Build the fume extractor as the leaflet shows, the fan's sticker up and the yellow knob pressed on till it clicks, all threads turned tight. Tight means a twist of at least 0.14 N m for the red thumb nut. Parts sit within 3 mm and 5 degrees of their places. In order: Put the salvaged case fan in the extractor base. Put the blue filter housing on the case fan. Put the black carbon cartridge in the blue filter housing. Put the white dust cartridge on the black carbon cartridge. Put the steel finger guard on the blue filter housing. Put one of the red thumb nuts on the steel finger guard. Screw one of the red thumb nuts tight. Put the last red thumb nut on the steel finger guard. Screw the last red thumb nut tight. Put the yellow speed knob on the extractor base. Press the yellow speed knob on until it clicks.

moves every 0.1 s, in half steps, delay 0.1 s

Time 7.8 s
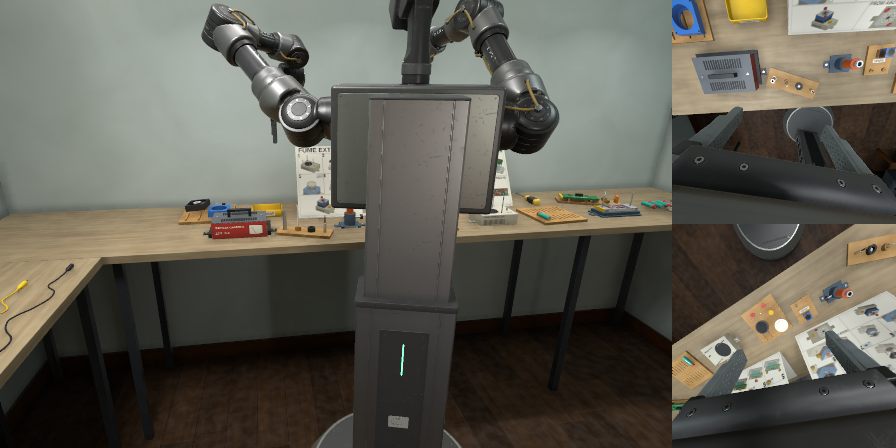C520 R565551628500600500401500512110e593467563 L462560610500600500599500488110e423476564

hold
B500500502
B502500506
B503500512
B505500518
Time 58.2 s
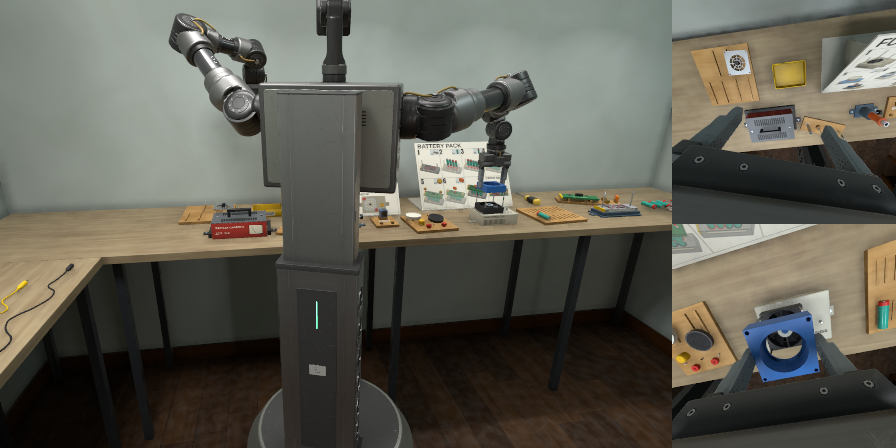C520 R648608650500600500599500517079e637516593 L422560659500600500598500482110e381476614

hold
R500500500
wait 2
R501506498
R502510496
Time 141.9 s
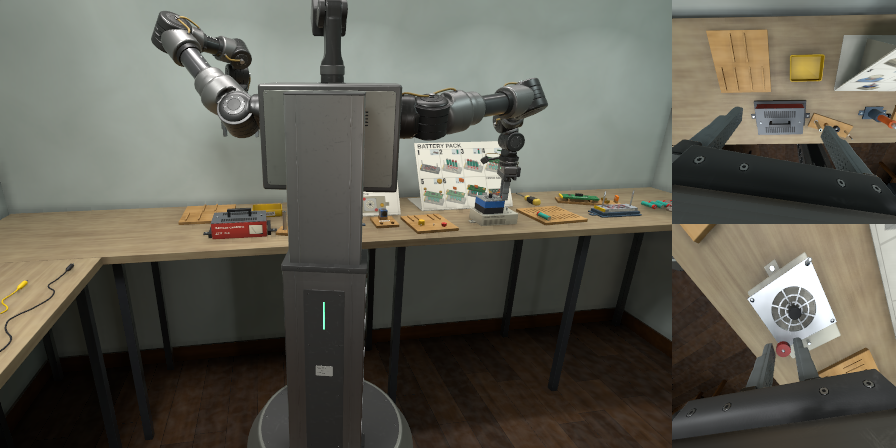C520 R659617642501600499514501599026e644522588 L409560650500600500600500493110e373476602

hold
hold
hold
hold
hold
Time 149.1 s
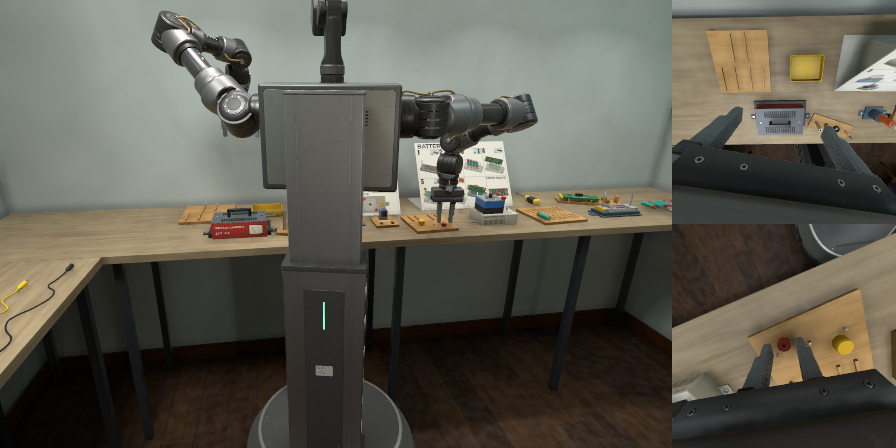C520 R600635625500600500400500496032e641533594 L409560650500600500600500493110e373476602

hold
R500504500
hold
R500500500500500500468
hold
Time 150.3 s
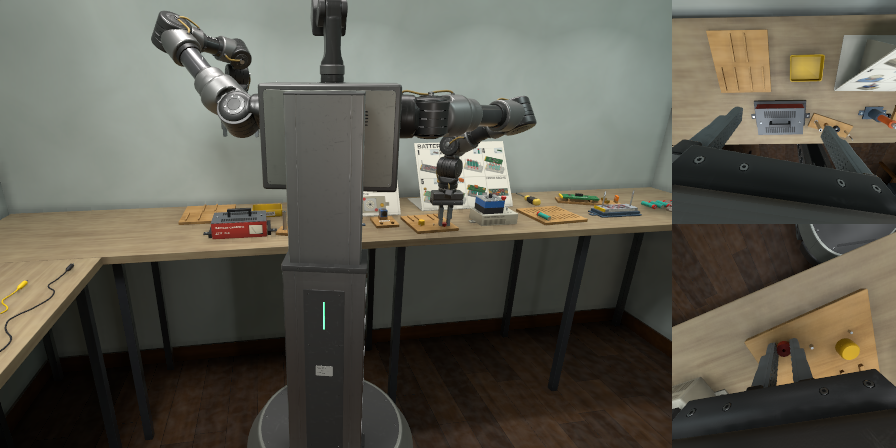C520 R600638625500600500400500496018e641535595 L409560650500600500600500493110e373476602

R500466500
R500440500
R504420502500498500500
R511400511500494500500e507438483
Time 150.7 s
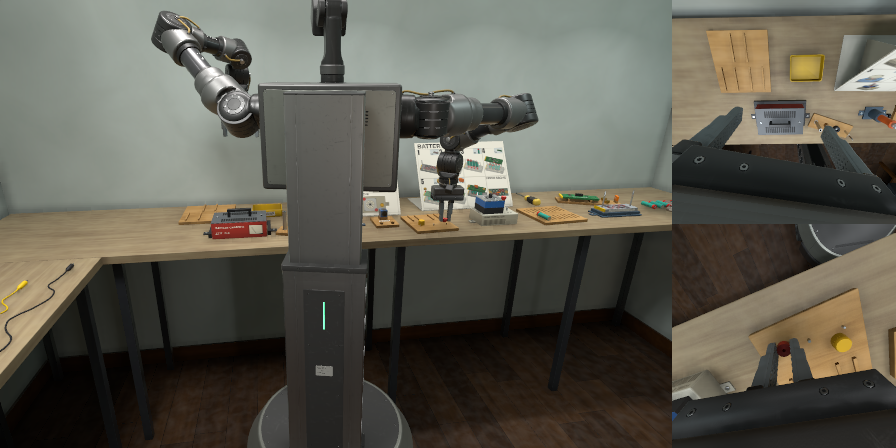C520 R600632625500600500400500496018e642532593 L409561650500600500600500493110e373476602

R523394518498488499500e508436480
R539398531498480499500
R555414545498472499500e503448482
R568440556500464500500e493452495
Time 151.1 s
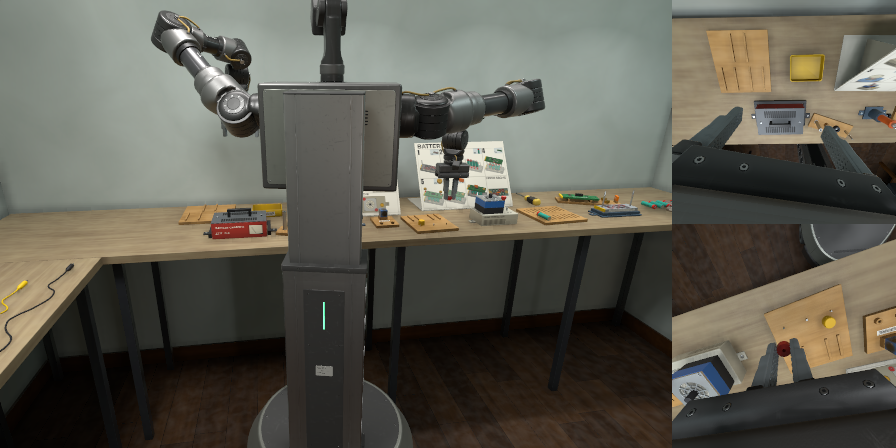C520 R603613628500600500400500490018e644520588 L409560650500600500600500493110e373476602

R576462562500460500500
R580482563500460500500
R578496563501460498500
R578506563501460498500
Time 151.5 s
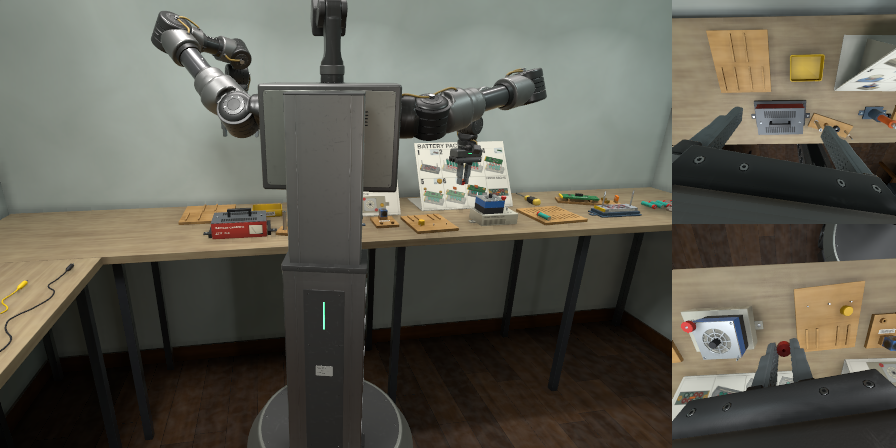C520 R619601641499600499408499462018e643513588 L409560650500600500600500493110e373476602

R574510561501462498500
R561514551503468499500
R545518538503476499500
R529520523501484498500
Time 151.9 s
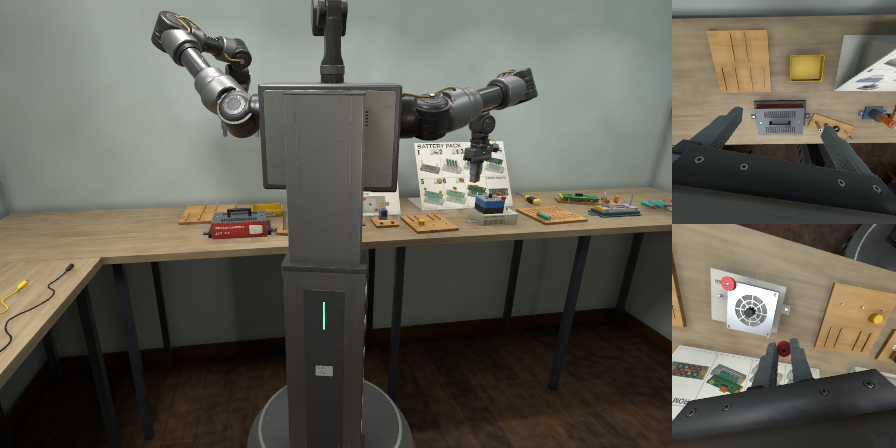C520 R634603653499600499421499439018e638514596 L409560650500600500600500493110e373476602

R517518511501492498500
R507514505
R501512503
R500508500
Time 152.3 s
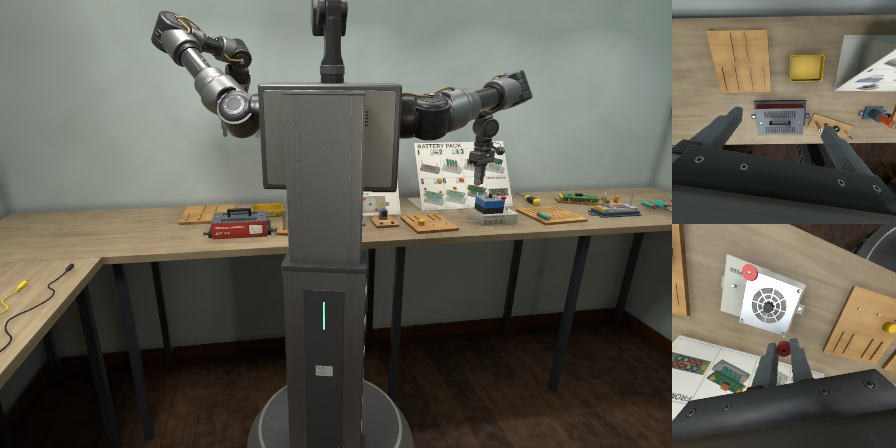C520 R638606657500600500426500433018e636516599 L409560650500600500600500493110e373476602

R500504500
hold
hold
R500500500
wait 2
R501508498
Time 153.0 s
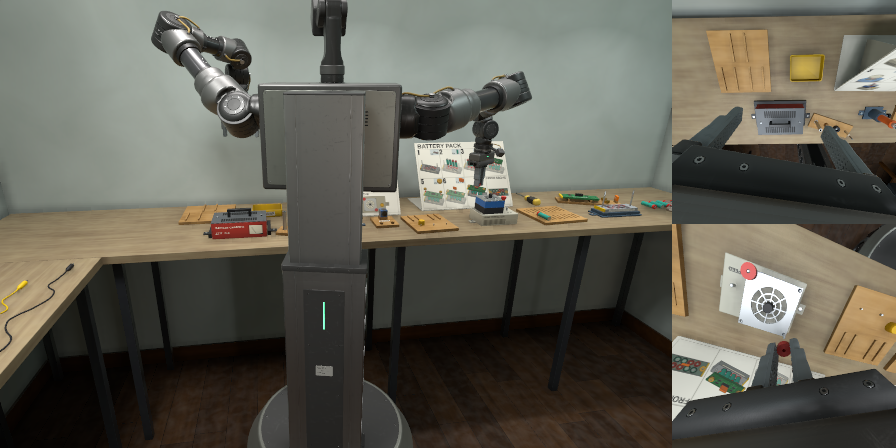C520 R638608657500600500425500433018e636517599 L409560650500600500600500493110e373476602

R501516498500498500500
R501520498
R501518498
R501514498
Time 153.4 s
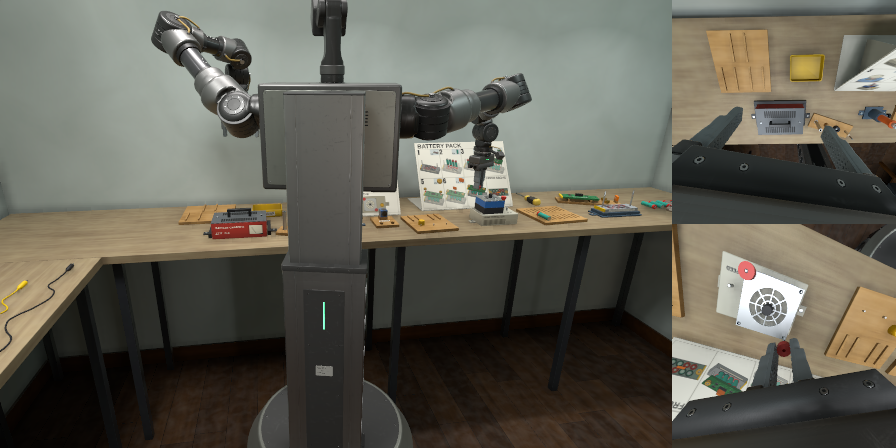C520 R638611657500600500426500433018e636518600 L409560650500600500600500493110e373476602

R500510500
R500508500
R500508500
R500512500
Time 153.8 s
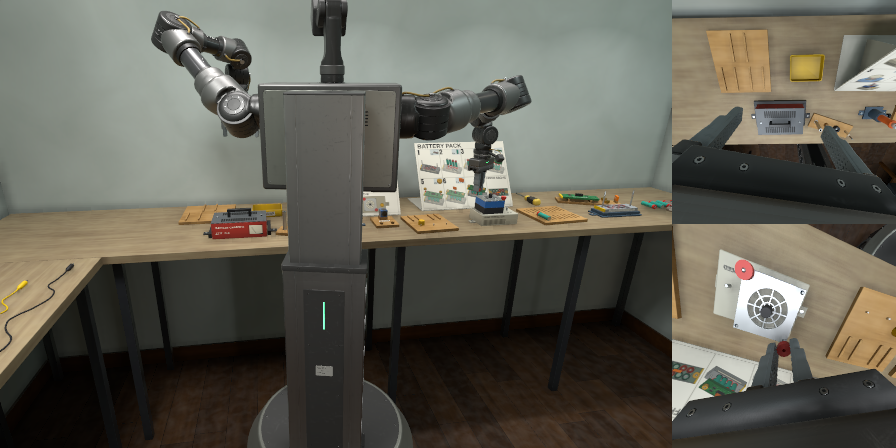C520 R639613657500600500426500433018e636520600 L409560650500600500600500493110e373476602

R500514500
R500514500e502518501
R500510500501500498500
hold
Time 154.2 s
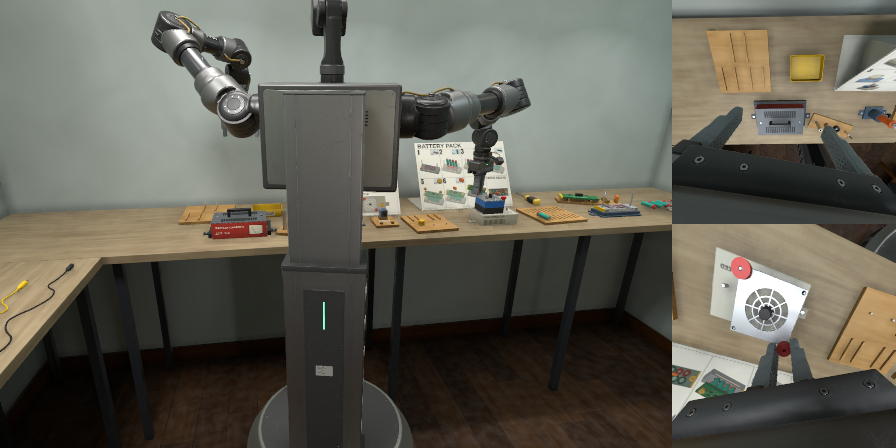C520 R639616657500600500426500433018e636522600 L409560650500600500600500493110e373476602

R500502500
hold
R500502500500500500500
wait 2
R500502500500540500500
R500502500500580500500
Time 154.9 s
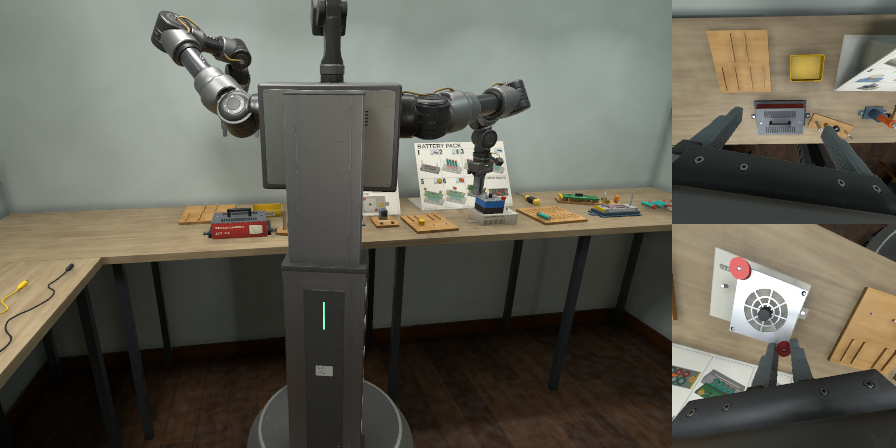C520 R638616657500600500425500434018e637523600 L409560650500600500600500493110e373476602

R500502500500600500500
R500502500500600500500
R500502500500602500500
R500502500500602500500e500508500
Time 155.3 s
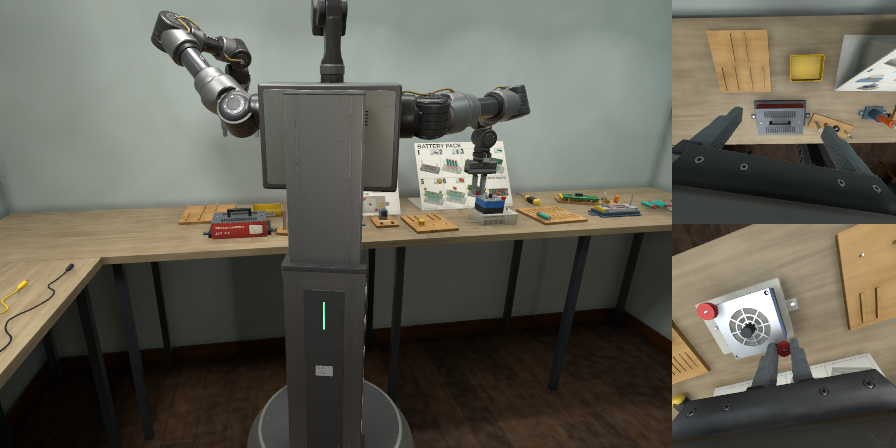C520 R638616657501600500401501488018e637526600 L409560650500600500600500493110e373476602

R500502500502602501500e501496498
R502502501502602501500 Le497504501
R502502501500602500500
R502502501500594500510e503510499
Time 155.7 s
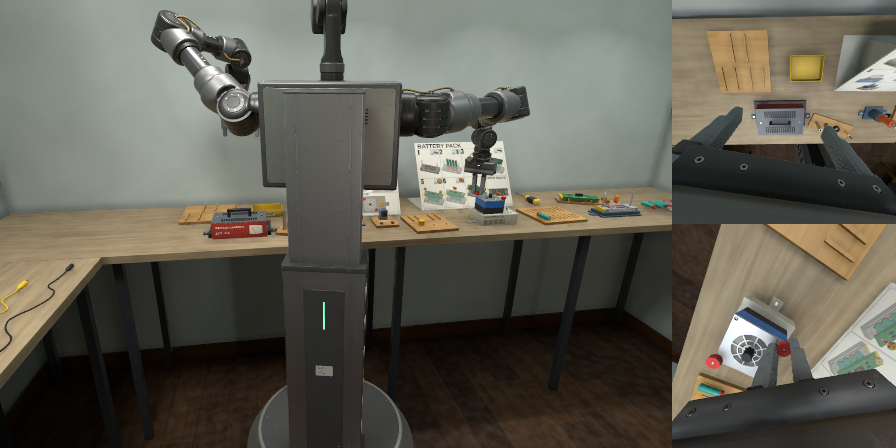C520 R638616657500600500418500557018e638527599 L409560650500600500600500493110e373475602

R502502501500560500509
hold
hold
R500498500502500501500
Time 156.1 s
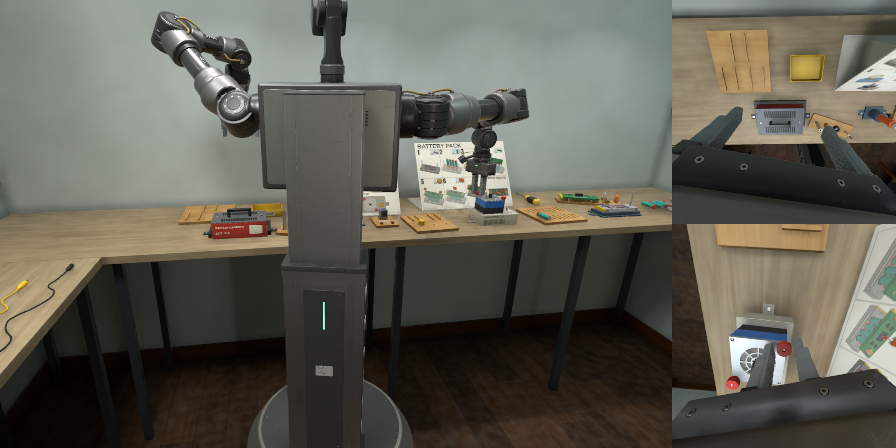C520 R639616657501600499451501587027e637528600 L409560650500600500600500493110e373476602

R498500499
R498500499500492500500
R498502499500454500500
R500500500500412500500
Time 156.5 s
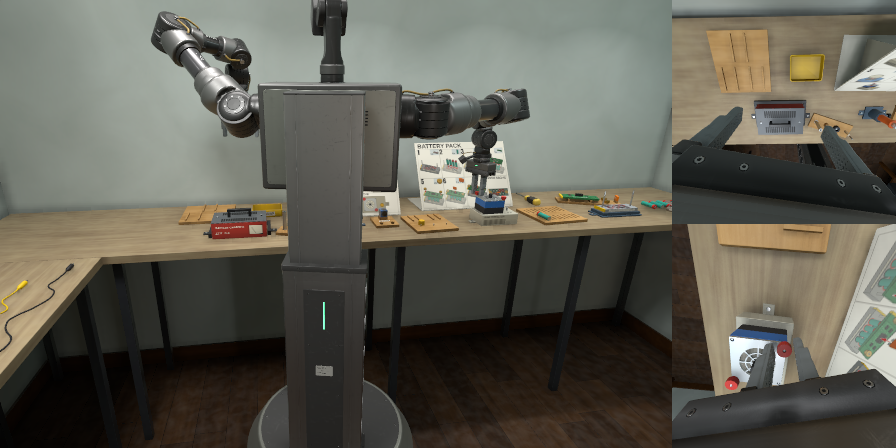C520 R638617657500600500449500586027e638528599 L409560650500600500600500493110e373476602

R500500500500388500500
R500500500500384500500e497484503
R501500498500382500500
R500498500500382500500
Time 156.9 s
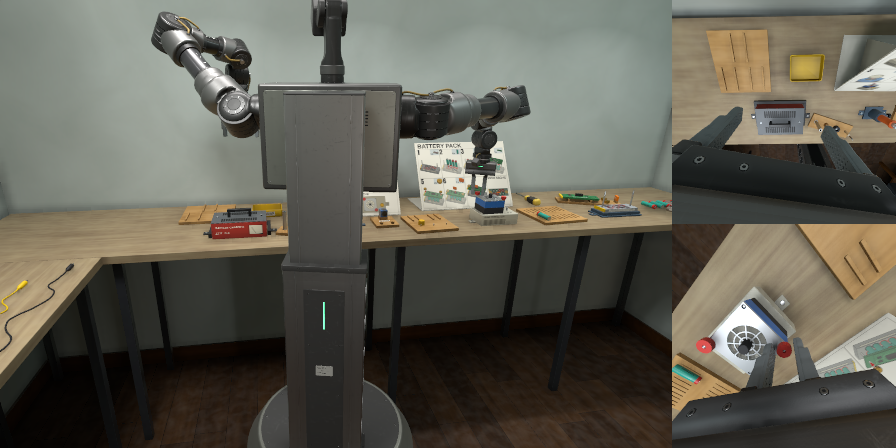C520 R638617657500600500403500522027e637526599 L409561650500600500600500493110e373476602

R500498500500384500500e492480508
R500500500500384500500
R500500500500384500500e496494505
R500500500500384500500
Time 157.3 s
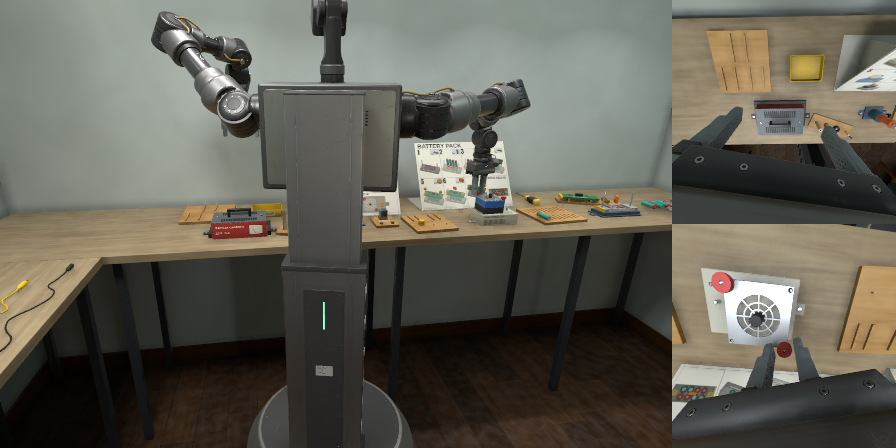C520 R639617657500600500418500443027e636522600 L409560650500600500600500493110e373476602

R500500500501384498500e500500500
R500500500501384498500
R501500498500382500500e500502500
R500498500500384500500
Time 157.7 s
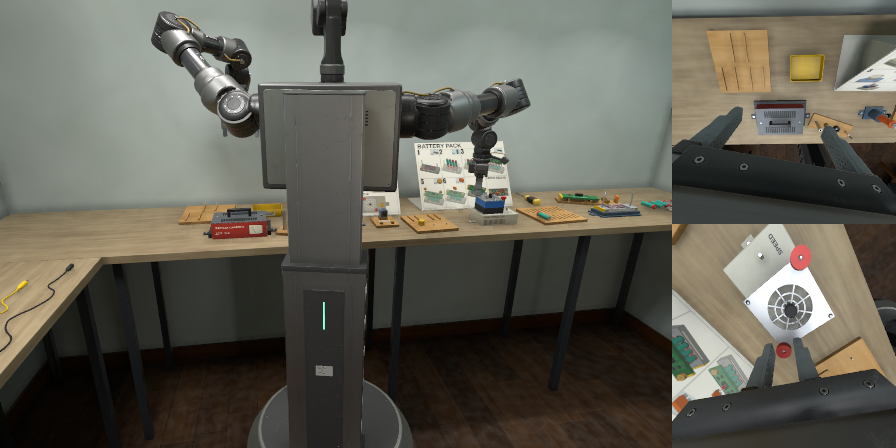C520 R639617657500600500487500401027e636522600 L409560650500600500600500493110e373476602

R500500500500384500500e500500500
R500500500500384500500e503508497
R501500498500386500500
R500500500500386500500e500500500
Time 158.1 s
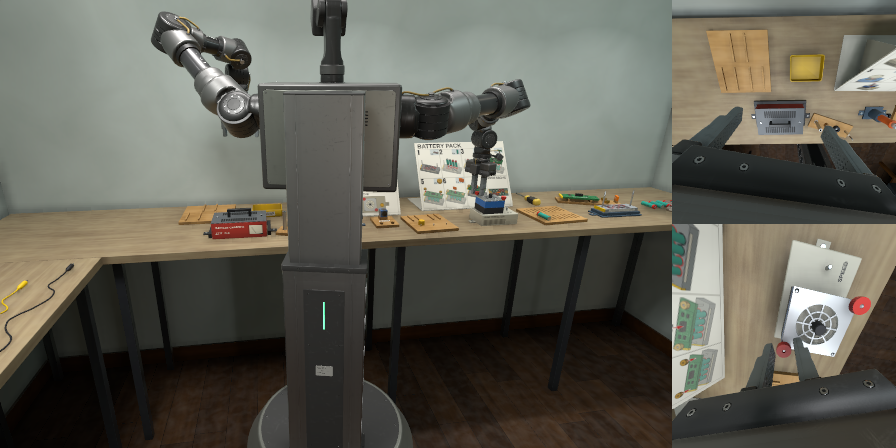C520 R639617657500600500565500424027e636523600 L409560650500600500600500493110e373476602

R497500501500384500500
R498500499500382500500e500502500
R500498500500384500500
R503500499500384500500e500502500
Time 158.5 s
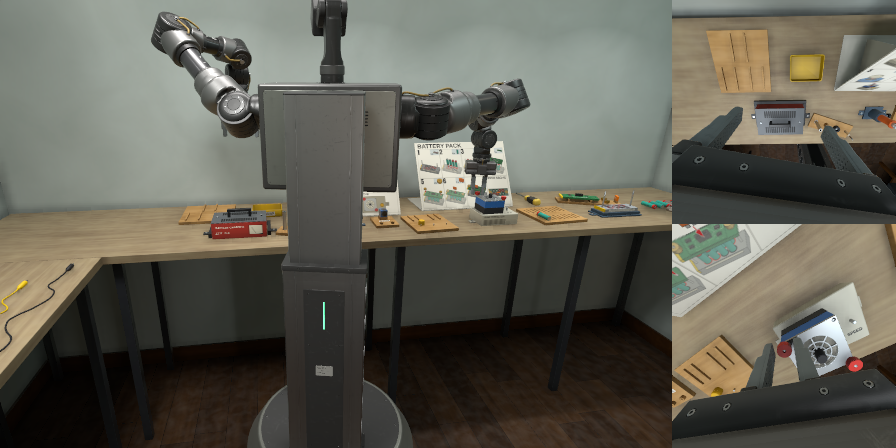C520 R638617657500600500600500497027e636522600 L409561650500600500600500493110e373476602

R500500500500384500500
R501500498500384500500e503506497
R500498500500384500500
R501500498500384500500e499506502
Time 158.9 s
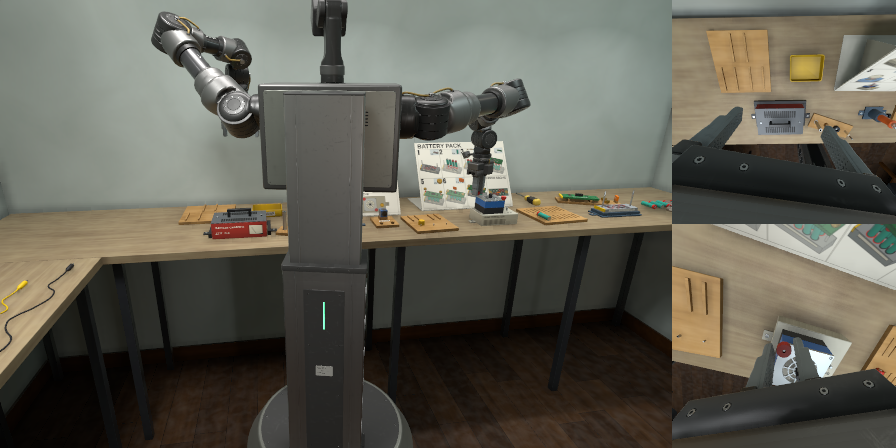C520 R639616657500600500570500572027e636522600 L409560650500600500600500493110e373476602

R497500501500384500500
R500500500500392500500
R499498502500430500500
hold
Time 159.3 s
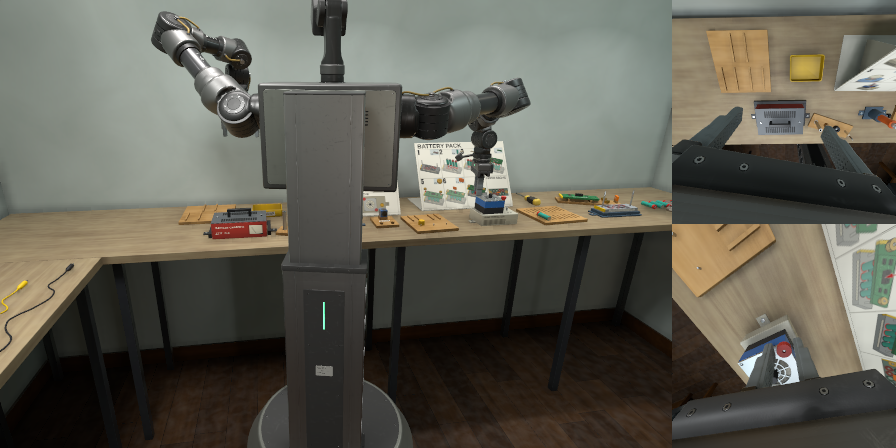C520 R639617657500600500499500600027e636522600 L409560650500600500600500493110e373476602

R500500500500496500500
R501500498500500500473
hold
hold
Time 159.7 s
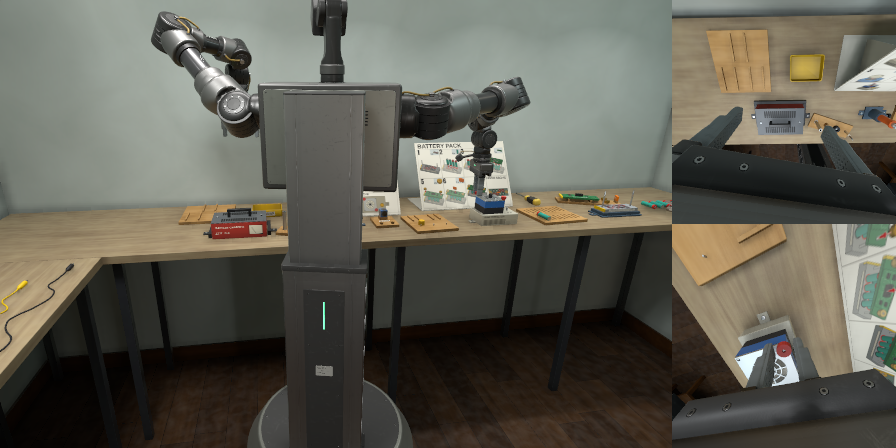C520 R639617657500600500494500600027e636521601 L409560650500600500600500493110e373476602

hold
hold
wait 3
R500500500500546500500
R500500500500592500500
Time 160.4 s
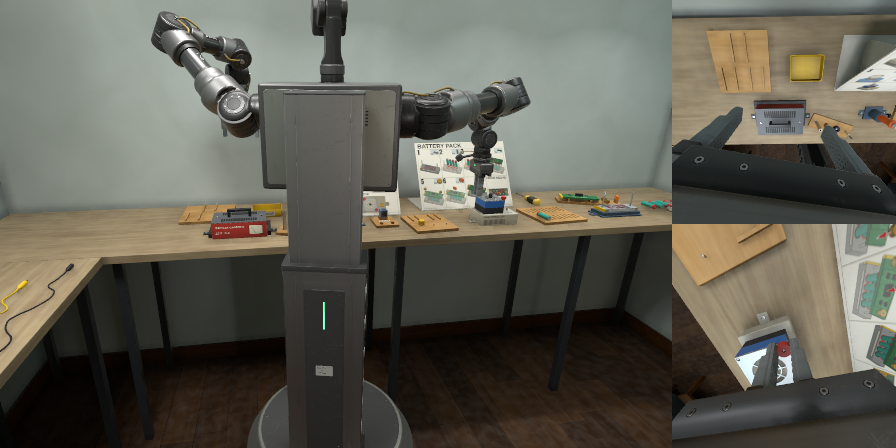C520 R639617657500600500494500600018e636521601 L409560650500600500600500493110e373476602

R500500500500614500500
R500500500500616500500
R500500500500616500500
R500500500500616500500
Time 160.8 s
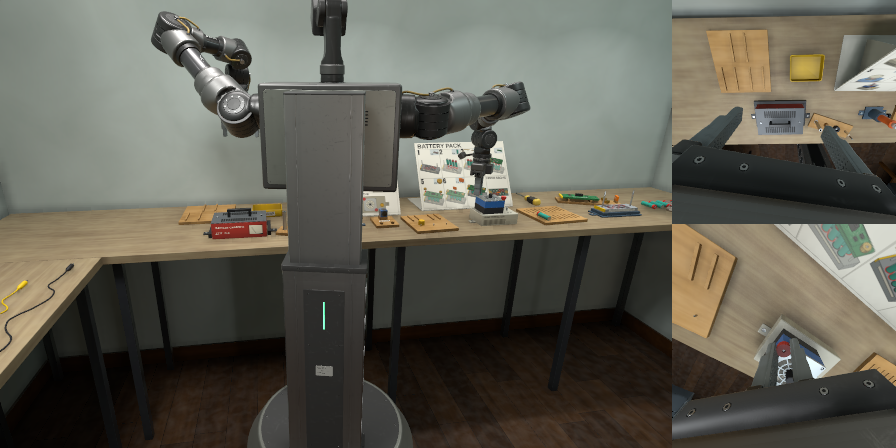C520 R638617657500600500553500585018e637525600 L409560650500600500600500493110e373476602

R500500500500618500500
R500500500502616501500e502498496
R500500500502616501500
R500500500500616500500e500498500
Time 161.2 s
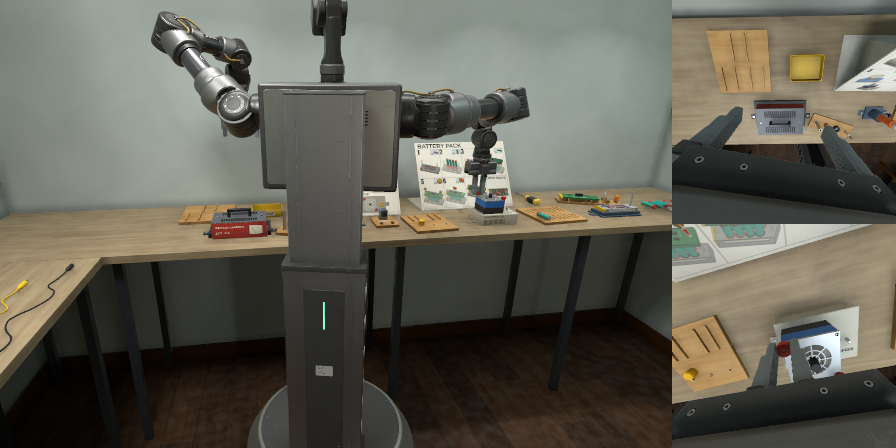C520 R638617657500600500600500507018e638527599 L409560650500600500600500493110e373476602

R500500500500618500500
R500500500500616500500e500496500
R502500501500616500500
R502500501500616500500e502500501
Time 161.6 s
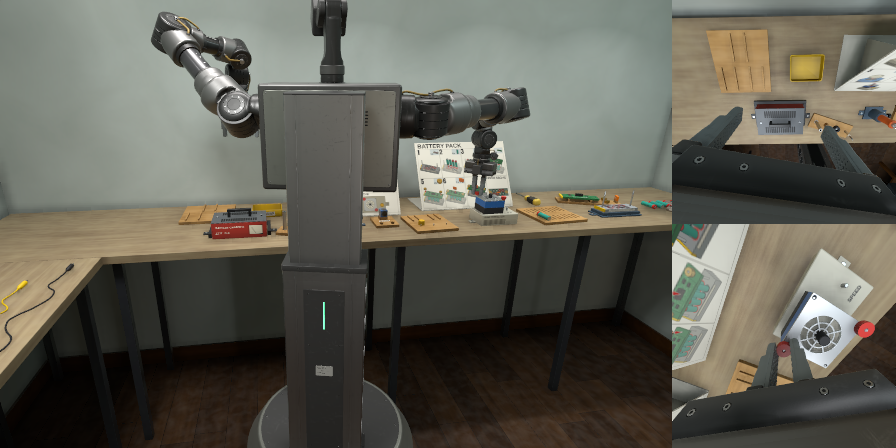C520 R638617657500600500572500431018e638527599 L409560650500600500600500493110e373476602

R502500501500616500500e500498500
R502500501500618500500
R503500499500616500500e501500498
R503500499500618500500e497496501
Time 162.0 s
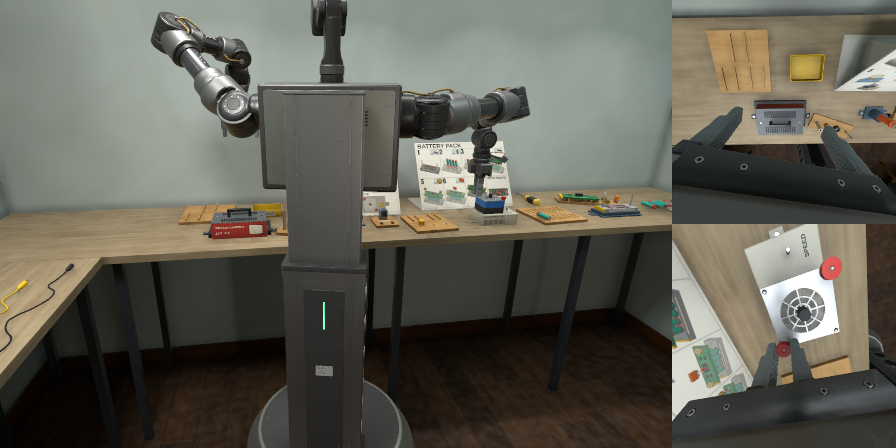C520 R638617657500600500509500400018e638528599 L409561650500600500600500493110e373477602

R503500499500616500500e500496500
R501500498500616500500
R501500498500616500500e498498499
R501498498500616500500
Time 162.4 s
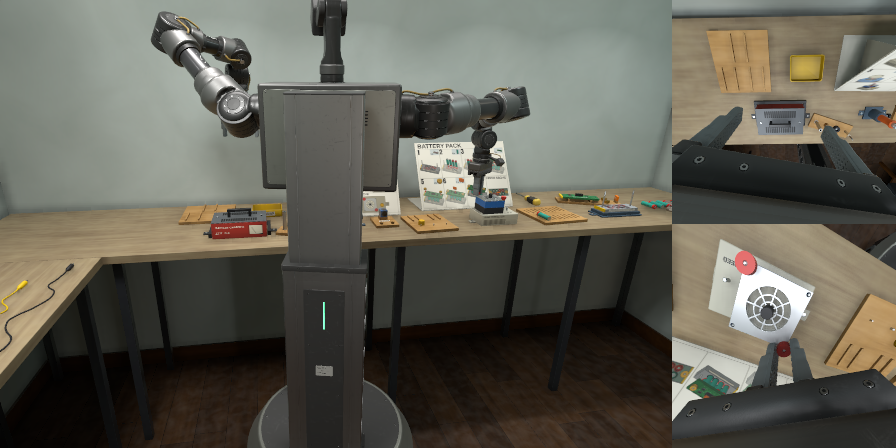C520 R638617657500600500424500435018e638528599 L409560650500600500600500493110e373476602

R501498498500618500500e497496501
R501498498500618500500
R501498498500616500500e497494503
R501498498500616500500
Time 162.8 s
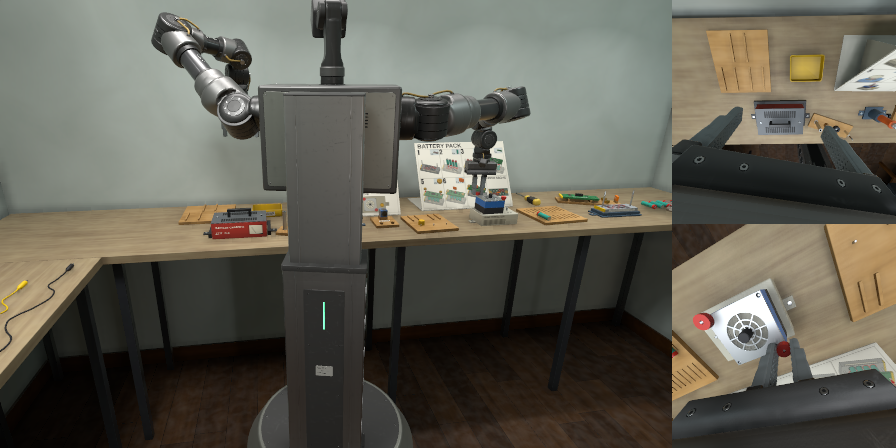C520 R638617657500600500401500512018e638528599 L409561650500600500600500493110e373477601

R501498498500616500500
R501498498500608500510e501508498
R501498498500570500509
R500498500500528500500
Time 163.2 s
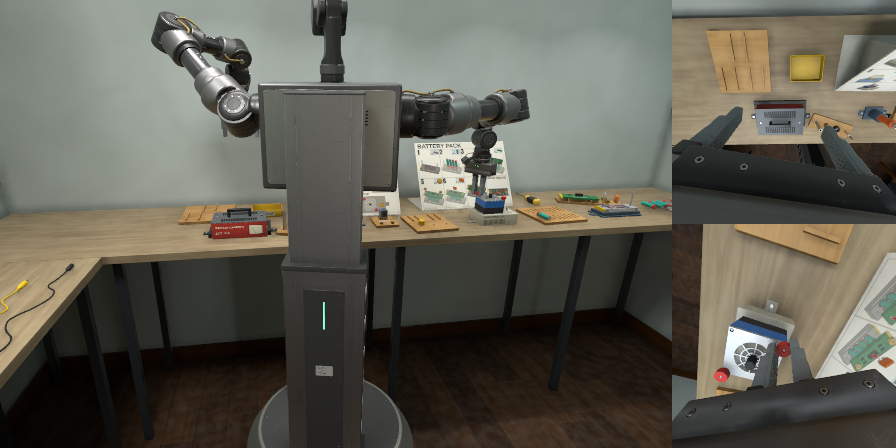C520 R639617657500600500440500580019e638529599 L409561650500600500600500493110e373476602

R498500499
R498502499500492500500
R500500500500454500500
R500498500500412500500
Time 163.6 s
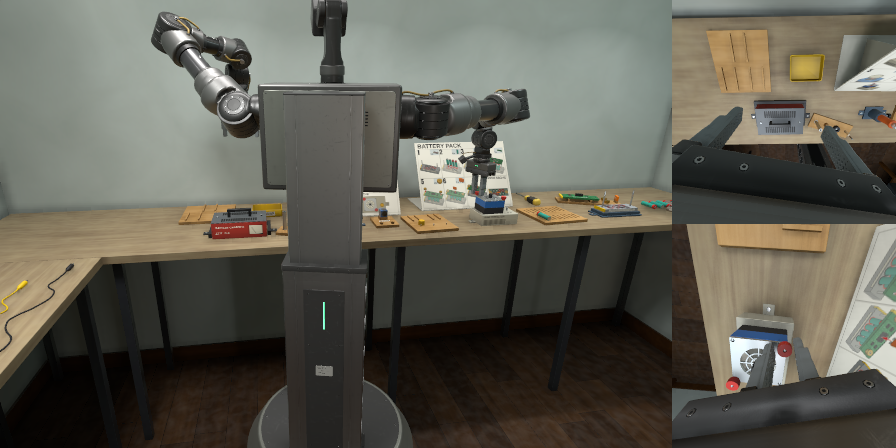C520 R638617656500600500451500587027e638529599 L409560650500600500600500493110e373476602

R500500500500388500500
R500500500500384500500e497482503
R500500500500384500500
R497498501500382500500
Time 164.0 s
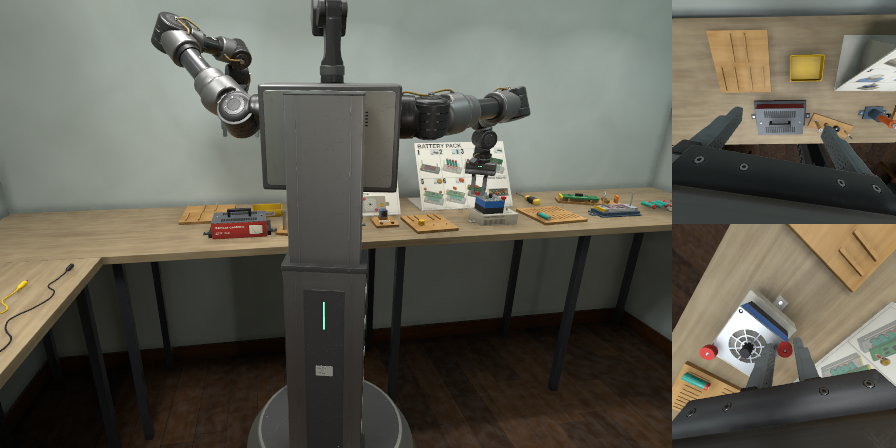C520 R639617656500600500406500533027e637526599 L409560650500600500600500493110e373476602

R500500500500384500500
R500500500500384500500
R500500500500384500500
R498500499500384500500e496494505
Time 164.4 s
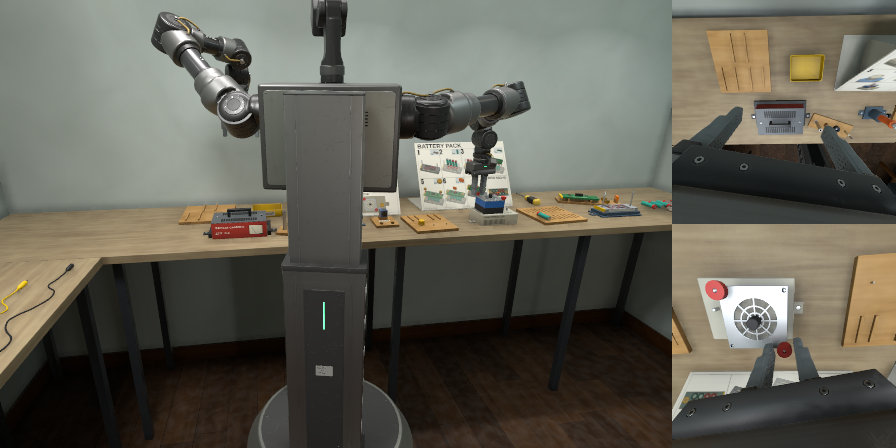C520 R639617657500600500408500461027e637523600 L409561650500600500600500493110e373476602

R500498500500384500500
R500498500500384500500e500500500
R500500500500382500500
R501500498500384500500e500502500
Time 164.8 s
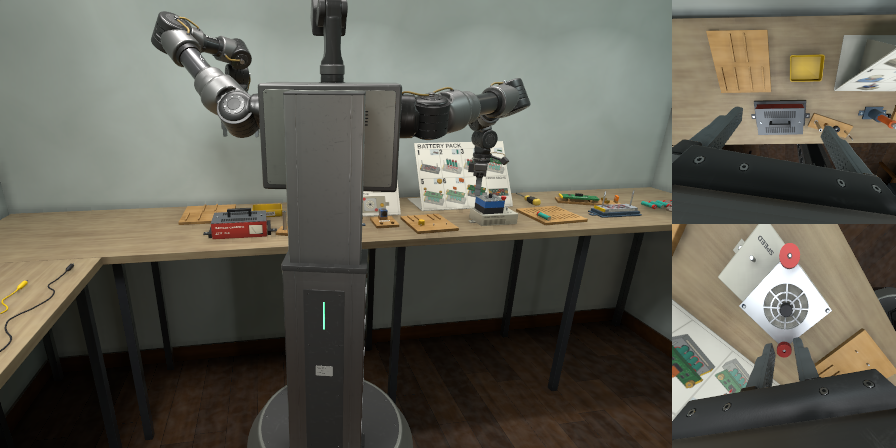C520 R638616657500600500477500403027e636522600 L409561650500600500600500493110e373476602

R500498500501384498500
R500500500500384500500e503506497
R500500500500384500500
R501502498500386500500e503506497
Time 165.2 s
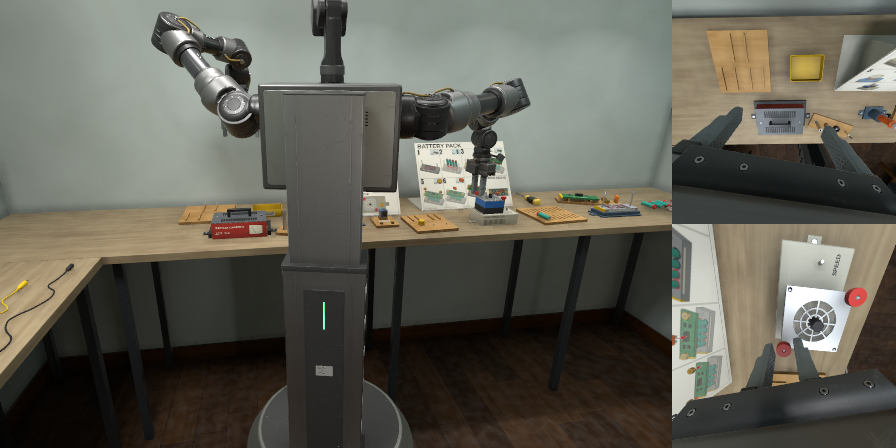C520 R638616657500600500548500412027e636522600 L409560650500600500600500493110e373476602

R500500500500382500500
R500500500500382500500e500500500
R500498500500384500500
R500500500500384500500e500502500
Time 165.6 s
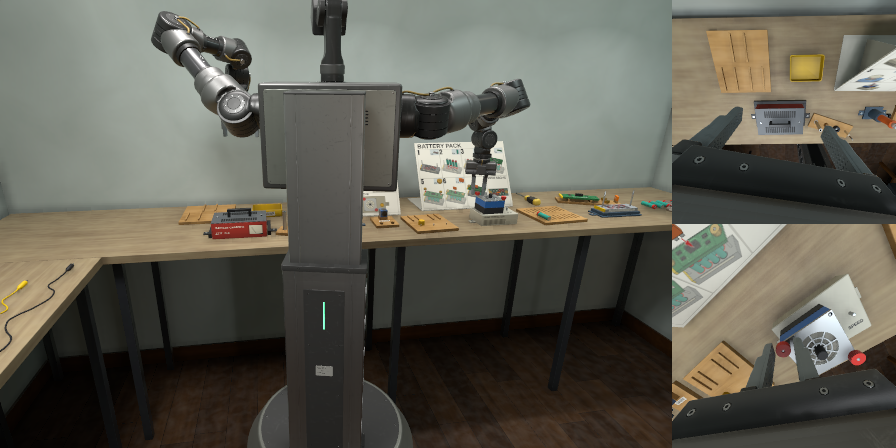C520 R638617657500600500599500486027e636522601 L409561650500600500600500493110e373476602

R500498500500384500500
R501500498500384500500e504504495
R500498500500384500500
R500502500500384500500e500502500
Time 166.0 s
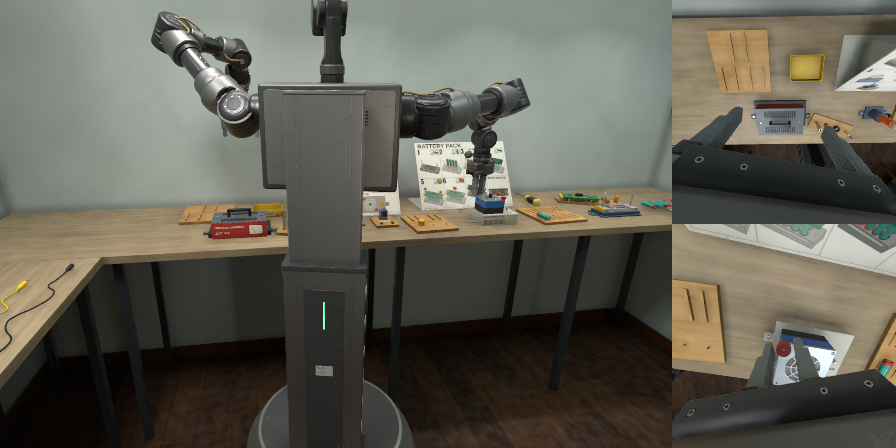C520 R638616657500600500577500564027e636522600 L409560650500600500600500493110e373476602

R499500502500382500500
R500500500500390500500
R500498500500430500500
R500500500499474502500
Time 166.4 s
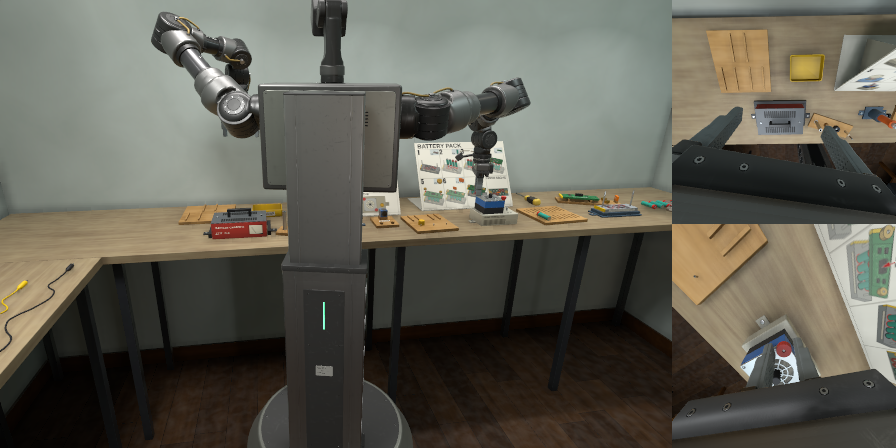C520 R639617657501600500506500600027e636521600 L409560650500600500600500493110e373476602

R501500498
R500500500500500500473
hold
hold
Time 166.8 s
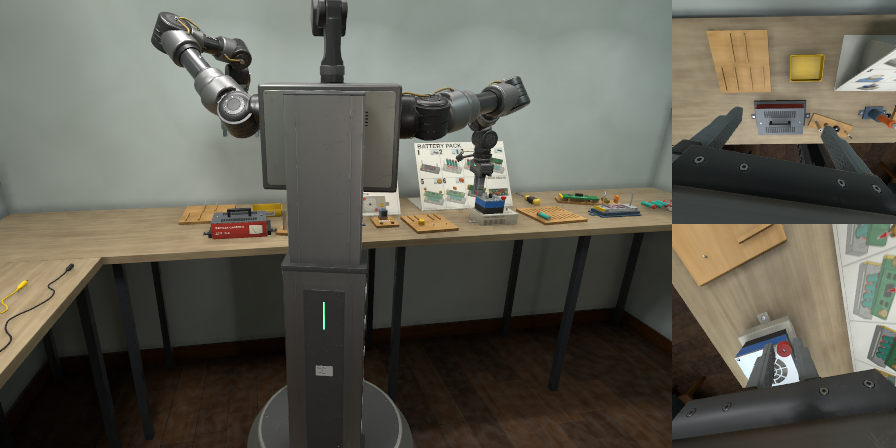C520 R639617657500600500494500600027e636521601 L409560650500600500600500493110e373476602

hold
hold
hold
R500498500500546500500
R500498500500592500500
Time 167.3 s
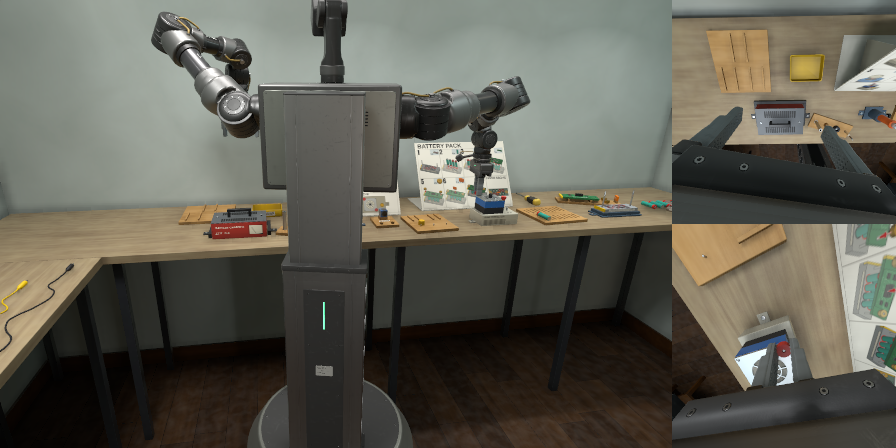C520 R639617657500600500494500600017e636521601 L409560650500600500600500493110e373476602

R500498500500614500500
R500498500500618500500
R500498500500618500500
R500498500500618500500
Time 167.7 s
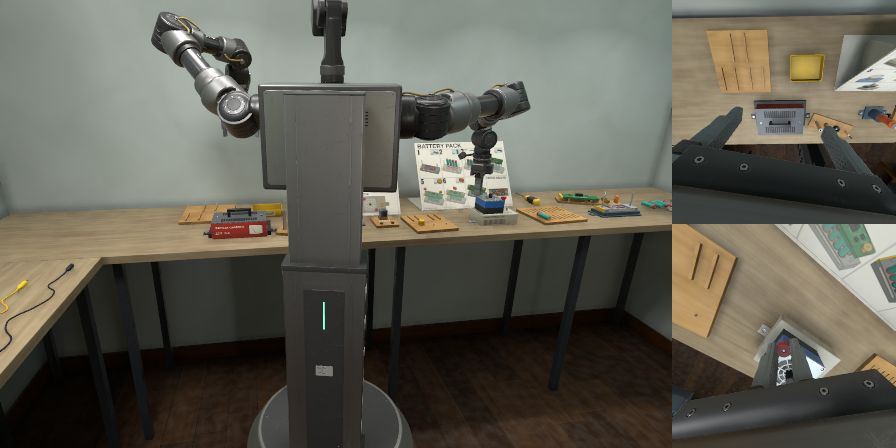C520 R638617657500600500562500579017e637524600 L409560650500600500600500493110e373476602

R500498500500616500500
R500498500500616500500e500500500
R500498500500616500500
R500498500500616500500e500496500
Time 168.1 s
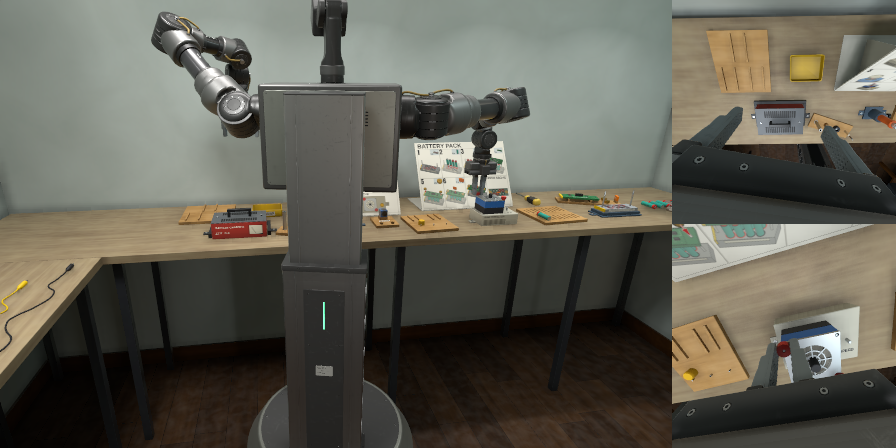C520 R638617657500600500600500507017e637527599 L409560650500600500600500493110e373476602

R500498500500616500500
R500498500500618500500e500496500
R502498501500616500500
R502498501500616500500e497496501
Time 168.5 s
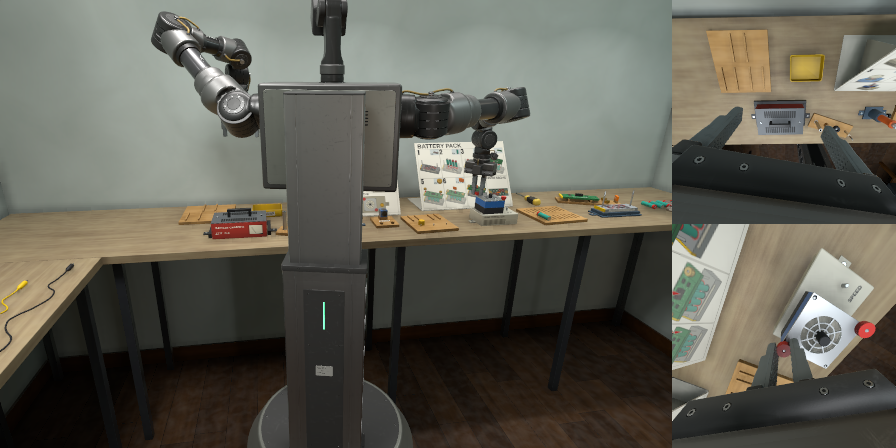C520 R638617657500600500573500431017e638527599 L409560650500600500600500493110e372476602

R502498501500616500500
R502498501498618499500e502498501
R503498499498618499500e502496501
R503498499501616498500
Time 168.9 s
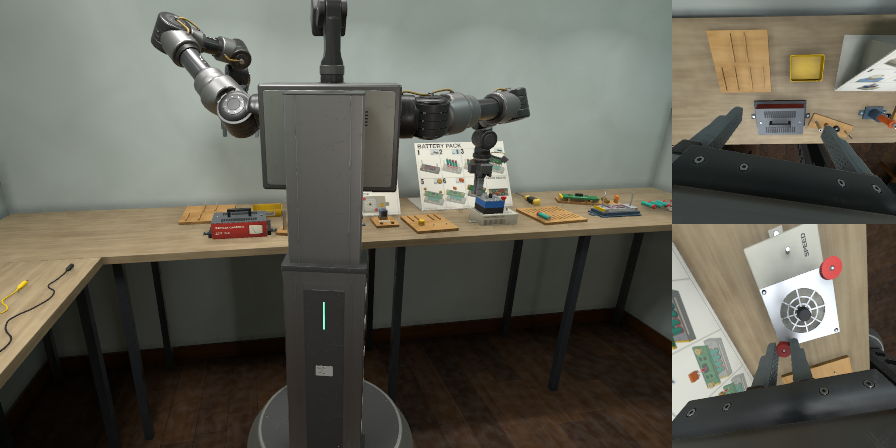C520 R638617657500600500498500400017e638528599 L409561650500600500600500493110e373476602

R501498498500616500500e499496502
R501498498500616500500 Le500500500
R501498498500618500500e497494503 Le502504496
R501498498500618500500
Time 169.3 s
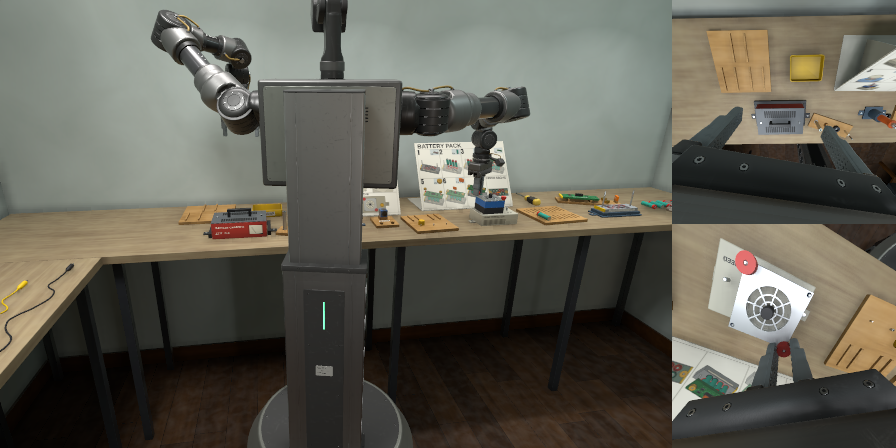C520 R638617657500600500425500434017e638528599 L409560650500600500600500493110e372475602

R501498498500616500500e497488501
R501498498500616500500
R501498498500616500500e496494500
R501498498500616500500
